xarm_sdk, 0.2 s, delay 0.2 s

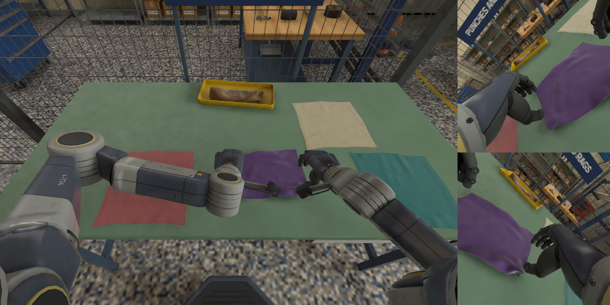R 439 -236 919, 24 0 -97, 97 11 24, 47, tips 15 16 124, 21 77 125, 4 78 125, -13 78 122, -27 80 109. L 441 -19 924, 24 0 -97, -97 10 -24, 46, tips 15 -16 124, 21 -78 126, 4 -78 126, -13 -78 122, -28 -80 109. Base. Head 0 52. Camera 108 -1 1451, 61 0 -79, 0 -100 0
right.set_servo_cartesian([439.4, -236.0, 919.5, 166.2, 1.4, 95.9])
right.set_gripper_position(414)
right.move_thumb(14.8, 15.8, 124.0)
right.move_index(20.9, 77.5, 125.3)
right.move_middle(3.9, 77.6, 125.0)
right.move_ring(-12.8, 78.2, 121.6)
right.move_little(-27.3, 80.2, 109.3)
left.set_servo_cartesian([441.0, -19.0, 924.1, -166.1, 1.6, -95.7])
left.set_gripper_position(411)
left.move_thumb(15.0, -16.4, 124.4)
left.move_index(21.0, -77.9, 125.9)
left.move_middle(4.3, -77.8, 125.5)
left.move_ring(-12.7, -78.1, 121.6)
left.move_little(-27.7, -80.1, 109.1)
base.move(0.0, 0.0, 0.0)
head.move(-0.1, 52.1)

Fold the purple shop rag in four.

right.set_servo_cartesian([489.4, -242.5, 937.8, 172.5, 0.6, 96.0])
right.set_gripper_position(417)
right.move_thumb(14.9, 15.4, 124.0)
right.move_index(20.9, 77.6, 125.2)
right.move_middle(3.9, 77.7, 125.0)
right.move_ring(-12.8, 78.3, 121.5)
right.move_little(-27.2, 80.5, 109.3)
left.set_servo_cartesian([491.1, -12.7, 940.8, -172.2, 0.7, -96.0])
left.set_gripper_position(418)
left.move_thumb(15.2, -16.4, 124.4)
left.move_index(21.0, -78.0, 125.9)
left.move_middle(4.3, -77.9, 125.5)
left.move_ring(-12.7, -78.2, 121.6)
left.move_little(-27.7, -80.4, 109.0)
